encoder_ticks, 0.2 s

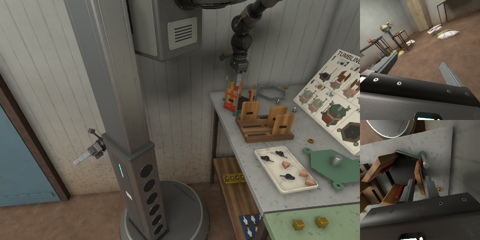R joints 92 5 -133 89 -47 2 -148, 505 -104 960, 1 0 -100, 60 80 0, 30. L joints -4 -4 136 16 59 38 -158, -285 219 747, -99 -1 -14, 8 77 -63, 110. Torso joints 929. Base. Camera -393 -610 1422, 56 60 -57, 71 -71 -5
3089,2103,533,3065,1514,2066,360,30,1999,2003,3594,2231,2722,2482,249,110,929,0,0,2048

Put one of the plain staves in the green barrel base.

3094,2104,535,3070,1512,2068,362,30,1999,2003,3595,2231,2722,2483,248,110,929,0,0,2048
